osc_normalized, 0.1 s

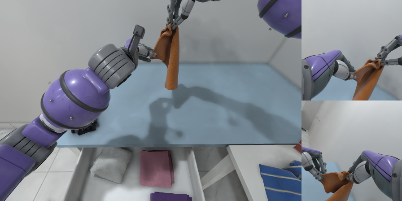R 651 -69 1156, 30 29 -91, 64 64 42, 1, tips 17 35 125, 21 52 126, 4 51 126, -13 47 121. L 605 -4 1076, 56 -70 -44, -81 -58 -10, 0, tips 15 -38 126, 21 -53 126, 9 -51 126, -12 -47 121. Base. Head 0 46. Camera 178 0 1279, 70 0 -72, 0 -100 0

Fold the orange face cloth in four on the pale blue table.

[0.000, 0.000, 0.000, 0.000, 0.000, 0.000, 1.00, 0.000, 0.000, 0.000, 0.000, 0.000, 0.000, 0.000, 0.000, 0.000, 0.000, 0.000, 0.000, -0.001, 0.017, 0.014, 0.065, -0.018, -0.030, 1.00, 0.000, 0.000, 0.000, 0.000, 0.000, 0.000, 0.000, 0.000, 0.000, 0.000, 0.000, 0.000, 0.000, 0.000, 0.000, 0.000, 0.000]
